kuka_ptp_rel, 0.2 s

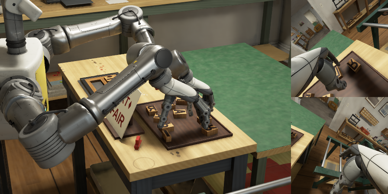R joints 61 92 -30 103 -93 82 -150, 560 -389 267, 0 0 -100, 100 0 0, 104, tips 9 -10 133, 25 112 135, 7 113 135, -11 113 131. L joints 94 40 -92 104 58 -75 101, 702 29 72, -2 -1 -100, -99 -16 2, 35, tips 13 -15 134, 16 -85 135, 7 -47 80, -11 -44 71. Torso joints 637. Base. Camera 354 -1580 928, 8 90 -44, 100 -9 0

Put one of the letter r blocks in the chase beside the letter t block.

R: PTP_REL {A1 0.21, A2 -0.09, A3 -0.02, A4 0.10, A5 -0.08, A6 0.21, A7 0.16}
L: PTP_REL {A1 1.05, A2 -7.19, A3 0.79, A4 -9.17, A5 3.41, A6 -5.39, A7 5.20}
L: GRIP(34.5)
